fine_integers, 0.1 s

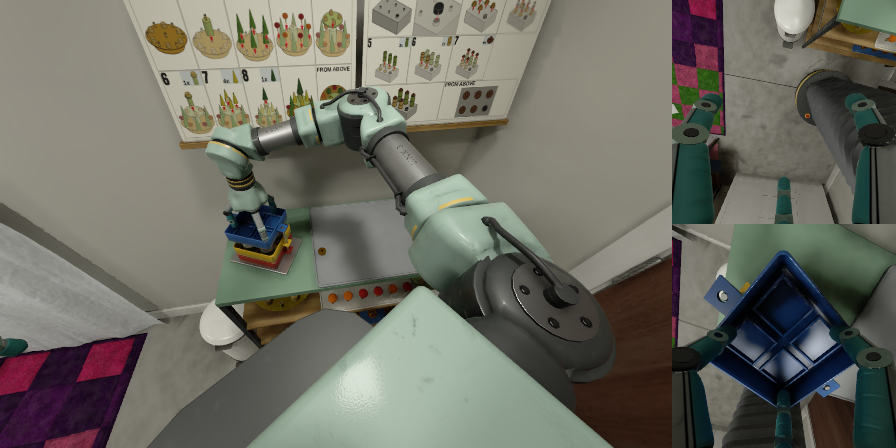R 562 -148 153, 4 0 -100, -63 -78 -2, 114, tips 0 -66 146, 57 33 149, -55 31 150. L 369 289 336, 0 0 -100, 19 -98 0, 142, tips 0 82 147, 71 -41 147, -71 -41 147. Base. Head -39 48. Camera 88 -49 634, 52 -42 -75, -63 -78 0
56171,-14777,15285,-29533,10390,-590,11402,0,-6635,14633,5670,3281,14926,-5493,3118,14986,36930,28860,33583,31243,2970,-32,14210,0,8201,14657,7110,-4105,14652,-7109,-4104,14653,0,0,0,-6835,8375

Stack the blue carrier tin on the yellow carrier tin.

56163,-14721,14656,-29537,10382,-609,14210,0,-9435,13733,10285,5246,12303,-10193,5417,12286,36913,28857,33589,31245,2971,-43,14210,0,8202,14656,7110,-4105,14652,-7110,-4105,14652,-11,4,2,-6831,8374
